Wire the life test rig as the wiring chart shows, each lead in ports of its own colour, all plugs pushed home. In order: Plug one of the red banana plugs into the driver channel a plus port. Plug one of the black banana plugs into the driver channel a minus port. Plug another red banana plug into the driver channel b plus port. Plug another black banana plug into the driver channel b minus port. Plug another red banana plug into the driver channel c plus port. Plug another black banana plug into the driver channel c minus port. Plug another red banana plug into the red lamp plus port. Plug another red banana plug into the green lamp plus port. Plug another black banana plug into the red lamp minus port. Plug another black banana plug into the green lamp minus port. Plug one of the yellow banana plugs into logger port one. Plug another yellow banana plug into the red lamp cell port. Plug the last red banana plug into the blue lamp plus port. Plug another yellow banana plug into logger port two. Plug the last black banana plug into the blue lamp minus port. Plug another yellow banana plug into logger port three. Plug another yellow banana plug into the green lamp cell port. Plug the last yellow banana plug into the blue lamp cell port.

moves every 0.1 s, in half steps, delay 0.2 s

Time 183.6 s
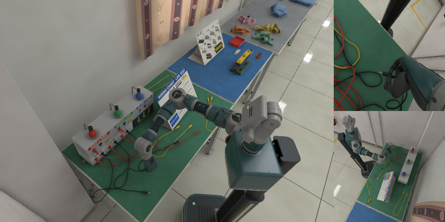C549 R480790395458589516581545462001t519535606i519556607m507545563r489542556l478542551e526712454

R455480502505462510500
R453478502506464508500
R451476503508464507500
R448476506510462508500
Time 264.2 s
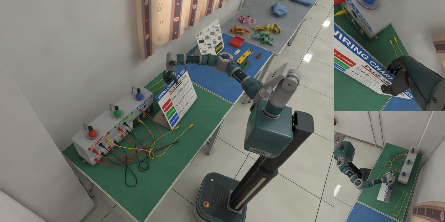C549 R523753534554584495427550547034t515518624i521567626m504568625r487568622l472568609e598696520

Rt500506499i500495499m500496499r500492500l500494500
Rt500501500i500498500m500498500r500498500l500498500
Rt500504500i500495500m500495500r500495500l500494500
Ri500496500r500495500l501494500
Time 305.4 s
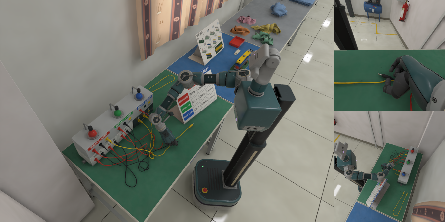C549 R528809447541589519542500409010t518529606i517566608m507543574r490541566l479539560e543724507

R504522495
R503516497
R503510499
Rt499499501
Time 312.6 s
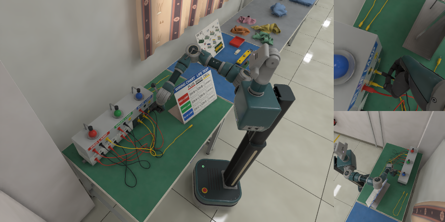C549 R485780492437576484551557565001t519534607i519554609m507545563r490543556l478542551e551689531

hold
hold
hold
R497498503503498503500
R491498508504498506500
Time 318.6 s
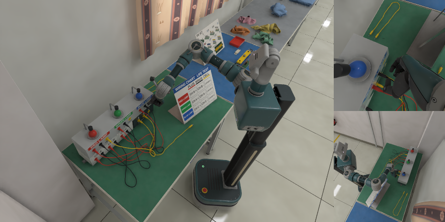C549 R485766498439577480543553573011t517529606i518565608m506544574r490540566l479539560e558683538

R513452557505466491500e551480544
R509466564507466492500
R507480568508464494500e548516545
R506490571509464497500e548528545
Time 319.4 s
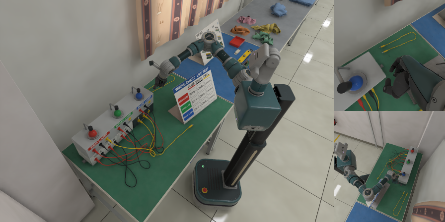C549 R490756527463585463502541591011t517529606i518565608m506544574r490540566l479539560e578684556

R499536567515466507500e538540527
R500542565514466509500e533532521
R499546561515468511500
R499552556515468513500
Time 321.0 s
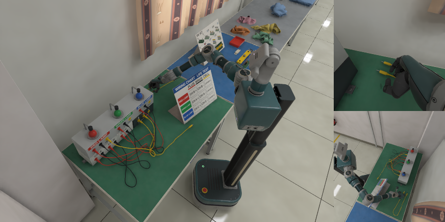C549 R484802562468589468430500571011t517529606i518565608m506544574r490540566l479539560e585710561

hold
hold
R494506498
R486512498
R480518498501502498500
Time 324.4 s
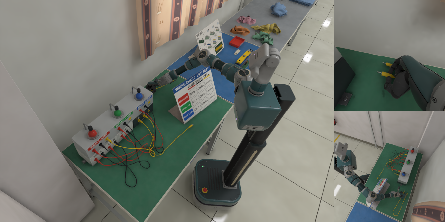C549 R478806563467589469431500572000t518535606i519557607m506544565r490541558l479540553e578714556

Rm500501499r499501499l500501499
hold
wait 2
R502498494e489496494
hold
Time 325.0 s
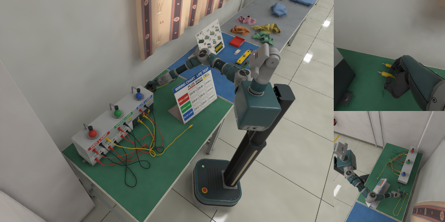C549 R478806563468589469431500572001t518535605i519557607m506545563r490542556l478542551e578713557

hold
hold
R505480497501508496500
R505462497502518492500e508480507
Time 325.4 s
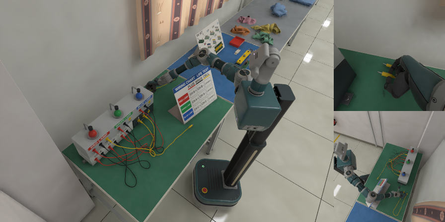C549 R478806562468589469431500572001t518535605i519557607m506545563r490542556l478542551e577713556

R508450494504526487500t501504499r500501499e506474506
R513450492506528481500t501505498i501495497e499470502
R516450488507530479500t501507498i501494497
R519458485507532477500t501508497i501493496
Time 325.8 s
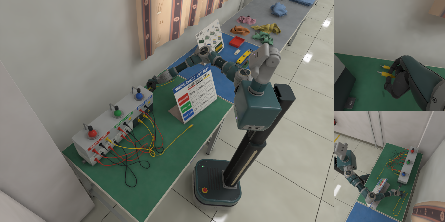C549 R480796562472593478446504584001t518535606i519557607m506545563r490543556l478542551e578707558

R521462481506532477500t501508496i501492495
R522462478503532478500t501509495i502491494
R524464472502534480500i502491495
R525468468502536482500t501510496i502490495
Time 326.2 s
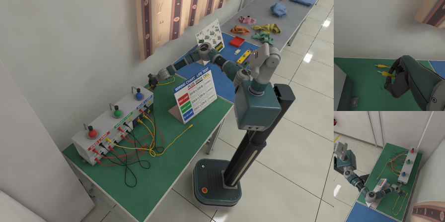C549 R484789559481597485465507593000t518536606i519557607m506545563r490543556l478542551e576702556

R529470463499536483500
R531474457498538487500
R533478452497538491500
R533482443496538494500
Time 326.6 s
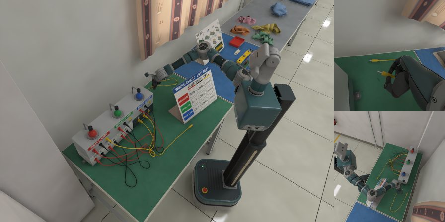C549 R490783551488599489495510599000t518536606i519557608m506545563r490543556l478542551e572699554

R533488437494540498500
R533494431495540503500
R533504424496538507500e480498483
R530510421496536511500
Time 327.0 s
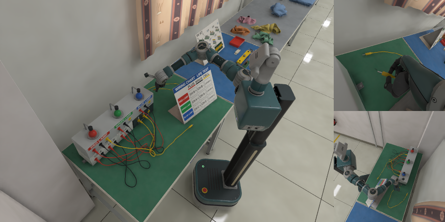C549 R496781540485598489519514597000t518536606i519557608m506545563r490543556l478542551e569698551

R525516418498536514500
R521524414499536516500t501508496i501491495
R514536410500534519500t501505498i501494497m500501499
R506544410501532521500t501504498i501495497
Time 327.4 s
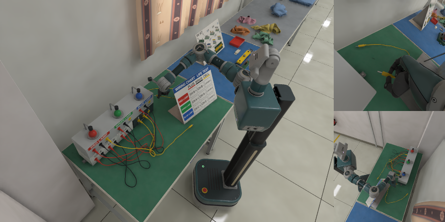C549 R501785522471595494544519588000t518536606i519556608m506545563r490543556l478542551e563700547

R495554412503530524500
R485562417503528524500
R473560434501524521500
R467550453499520516500
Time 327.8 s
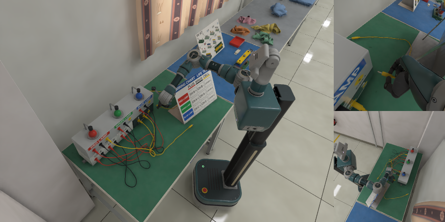C549 R498795506457590503556524579001t518535606i519556608m506546562r490543556l478542551e554708536

R468536475499514510500t501506497i501494496
R475524488499508504500t501507497i502493496
R487510496499504502500t501506498i501494497
Rt501504499i501495498
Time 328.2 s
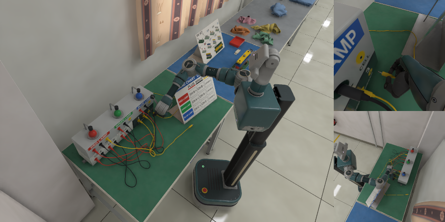C549 R491803500450586508562529573001t519535606i519556607m506546562r490543556l478542551e549716526

R503498499
hold
Rt500505498
hold
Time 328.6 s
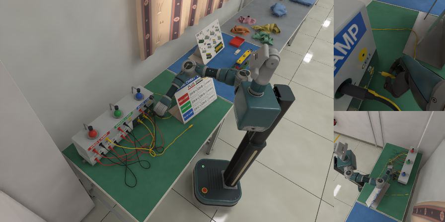C549 R491804500450586508562530572001t519535607i519556608m506546562r490543556l478542551e549716526

hold
R500500500
hold
hold
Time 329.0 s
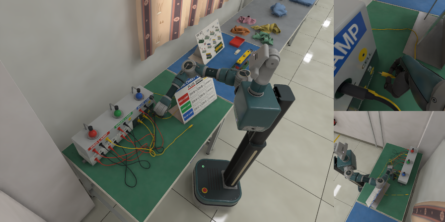C549 R491804500450586508562530572001t518535607i519556608m506546562r490543556l478542551e549716526

hold
R497496501
R491496503502502501500
R490498505
R493500502
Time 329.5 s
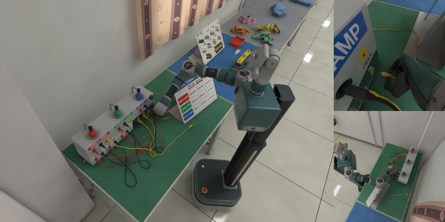C549 R490804501450586508562530572001t518535607i519556608m506546562r490543556l478542551e548716526

R495498503
R495498503499500502500
R497498503
R496498505
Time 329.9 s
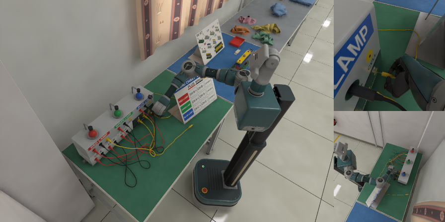C549 R488804502450586509563530572001t518535607i519556608m506546562r490543556l478542551e548716525

R495498503
R495498503
hold
hold
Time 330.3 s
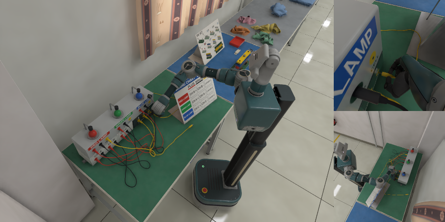C549 R487804503449586509563530572001t518535607i519556608m506546562r490543556l478542551e548716525

hold
R494498504t502508496i501493495m500499501r500500501
R489498509t502510495i501491494
R486498510t503511495i502490494
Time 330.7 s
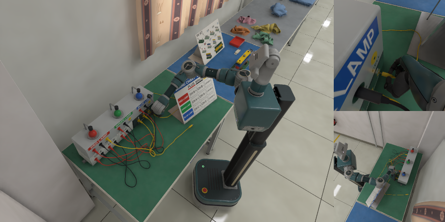C549 R486804503449586509563530572001t518535606i519556608m506545562r490543556l478542551e548716525

R488498511t503513494i503488493r500500499
R490496511t503515492i503486491
R487496513t504517490i504484489
R485496514t504519489i504482488
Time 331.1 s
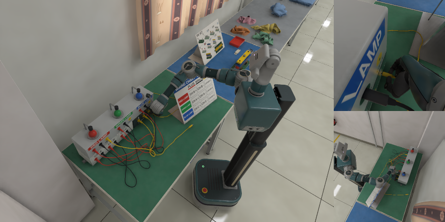C549 R485804504449586508563530572000t517536606i519557607m506545563r490543556l478542551e548716525

R484496516t505521488i505480486
R487496515
hold
hold
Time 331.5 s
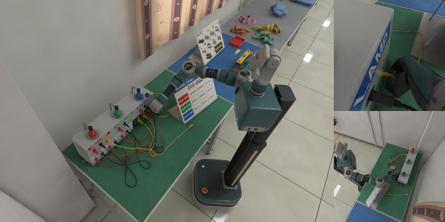C549 R483804505450586508563530572000t516536606i518557608m506545563r490543556l478542551e548716525

R497496503t503511495i502489494
R503498497t500499500i500499500
R504500495i500501500
R505496497i500501500
R513482498503498499500
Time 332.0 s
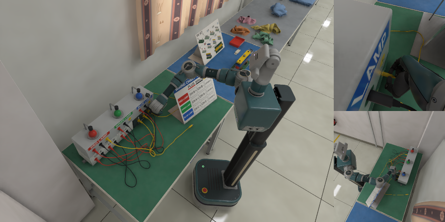C549 R484804505449586509563530572001t516534606i518557608m506545563r490543556l478542551e548716525

R524466504504494495500t500499500i500501500
R541456517509488486500t500493500i499507499m500499503r500499502l500499501
R553456532514482477500t501494500m500500506r500497503l501497503
R553456544516480471500i499505500m500500506r500498506l501498505
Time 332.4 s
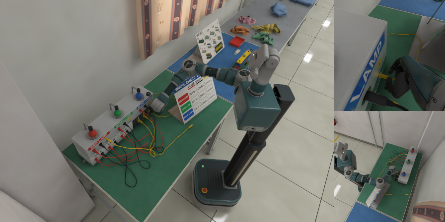C549 R488798507453588509561525575005t516533606i518560608m506544564r490542556l478541551e549712529

R550456554514480471500m500500506r500499504e519460533
R542454564512480470500m500499505l500500502
R533452572509478471500m500500502r500500502l500500502
R518454581507476473500m500500502r500500502
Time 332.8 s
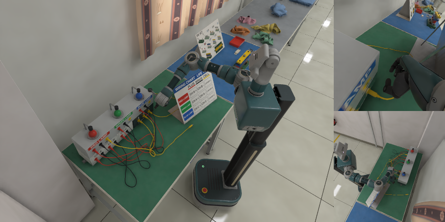C549 R500788520472595512551504586011t517529606i517565608m506543572r490540562l478539556e554704536

R503456589504474476500r500500502
R480464592501470485500r500500502l501500502
R461476593498468493500m500500501r500500502
R449494586497468503500r500500502
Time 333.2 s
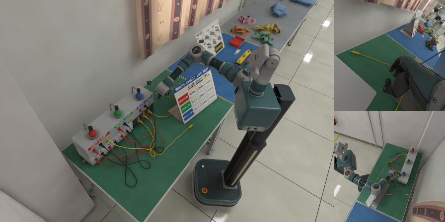C549 R499780538484598509533497594011t517529606i517565608m506543574r490540564l479539558e562698545

R441510580494468513500l500500501
R439526571496468520500
R442540563498470525500
R447554554499474529500
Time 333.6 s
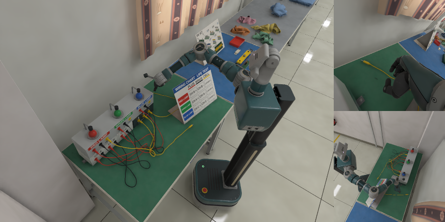C549 R487783555475597501511502599011t517529606i517565608m506543574r490540566l479539559e567699550

R451564547499476529500e499538497
R461566536500480525500
R469560524502484520500
R479548512502488513500
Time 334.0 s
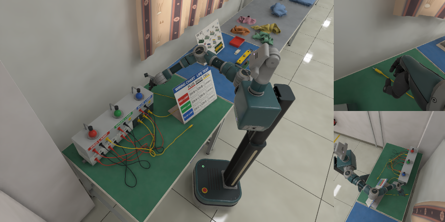C549 R476796565459591496494502600011t517529606i517565608m506543574r490540566l479539560e568706550

R487532508502492507500
R494518500
R499506497501500503500
hold
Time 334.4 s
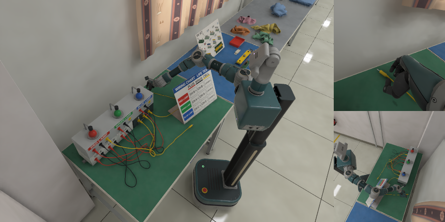C549 R473802567456590495489500599011t517529606i517565608m506543574r490540566l479539560e566711548

hold
R497504503
R489510507
R484518510
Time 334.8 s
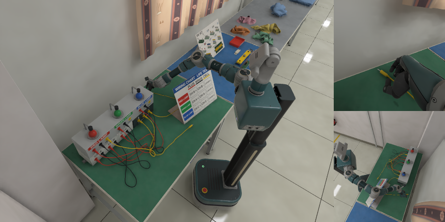C549 R473802567455589495489500599011t517529606i517565608m506543574r490540566l479539560e565712548

R484522512499502502500
R488526511
R492528506
R497526501
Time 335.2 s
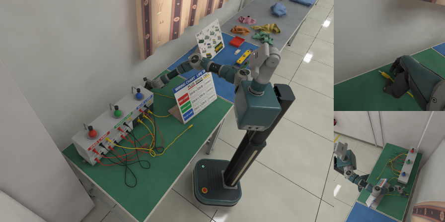C549 R469807570455589495490500599011t517529606i517565608m506543574r490540566l479539560e562717543

R500520500
R501514498
R503510497
hold
